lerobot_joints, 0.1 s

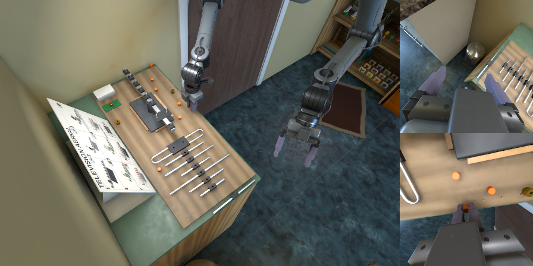R joints -26 4 -17 100 13 -73 27, 243 -169 39, 0 0 -100, -39 -92 0, 15. L joints -33 16 -6 124 11 -51 16, 372 297 207, 63 11 -76, 17 -98 0, 94. Torso joints 653. Base. Camera 881 197 967, -48 -24 -84, -50 87 4
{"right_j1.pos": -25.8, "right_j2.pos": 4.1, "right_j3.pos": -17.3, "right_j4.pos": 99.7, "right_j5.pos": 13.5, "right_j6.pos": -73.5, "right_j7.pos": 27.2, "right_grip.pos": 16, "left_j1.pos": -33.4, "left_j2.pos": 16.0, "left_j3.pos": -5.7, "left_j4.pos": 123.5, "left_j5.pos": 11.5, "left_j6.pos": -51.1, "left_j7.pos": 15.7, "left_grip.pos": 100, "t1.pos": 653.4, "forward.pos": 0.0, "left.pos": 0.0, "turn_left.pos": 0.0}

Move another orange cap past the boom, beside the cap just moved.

{"right_j1.pos": -25.6, "right_j2.pos": 3.9, "right_j3.pos": -17.2, "right_j4.pos": 99.1, "right_j5.pos": 13.3, "right_j6.pos": -73.1, "right_j7.pos": 27.1, "right_grip.pos": 0, "left_j1.pos": -33.4, "left_j2.pos": 16.0, "left_j3.pos": -5.7, "left_j4.pos": 123.6, "left_j5.pos": 11.4, "left_j6.pos": -51.1, "left_j7.pos": 15.7, "left_grip.pos": 100, "t1.pos": 653.4, "forward.pos": 0.0, "left.pos": 0.0, "turn_left.pos": 0.0}
